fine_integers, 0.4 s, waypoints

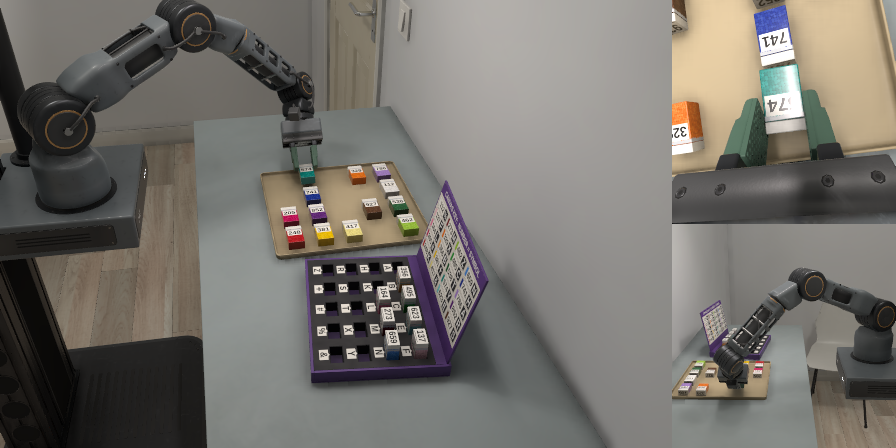R 551 130 52, 2 -70 -71, -100 1 -4, 33. Base. Camera 383 -1138 804, 15 79 -59, 98 -18 2
55147,12963,5210,17475,-18023,7569,3333,0,0,0

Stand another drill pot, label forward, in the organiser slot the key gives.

54785,5323,8604,16273,-21697,7152,2933,1,0,1
